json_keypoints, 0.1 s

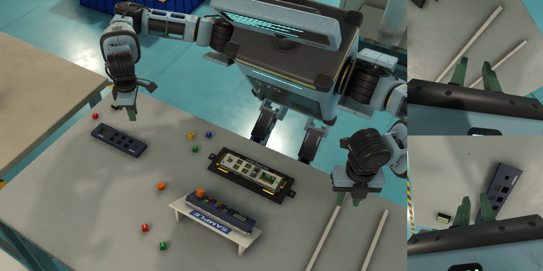R 465 -365 86, 0 1 -100, 85 52 0, 20. L 453 339 128, -1 0 -100, -49 87 0, 30. Base. Camera 1125 365 1042, -55 -38 -75, -54 84 -3
{"right": {"points": [465.2, -365.4, 205.8, 447.7, -375.0, 85.8, 481.8, -354.0, 85.8]}, "left": {"points": [453.5, 338.9, 248.5, 440.3, 360.7, 128.6, 464.9, 317.2, 128.4]}, "base": [0.0, 0.0, 0.000]}

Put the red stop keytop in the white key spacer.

{"right": {"points": [472.5, -425.8, 207.8, 453.8, -434.0, 87.9, 490.6, -418.0, 87.8]}, "left": {"points": [453.6, 338.7, 248.4, 440.4, 360.6, 128.6, 465.0, 317.0, 128.3]}, "base": [0.0, -0.1, 0.000]}
